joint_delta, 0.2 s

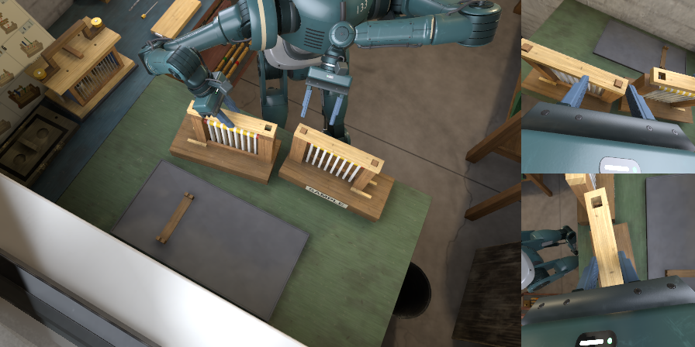R joints -8 70 45 127 -70 103 -24, 313 -342 1082, 26 44 -86, 86 -51 0, 36. L joints 118 6 -93 120 -116 74 -86, 372 -119 1103, 65 -38 -66, -50 -87 0, 68. Torso joints 383. Base. Camera 825 -390 1907, -37 10 -92, 22 98 1

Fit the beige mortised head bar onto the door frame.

R489490498504492496494465 L499500499500499500501500 T501 B500500500
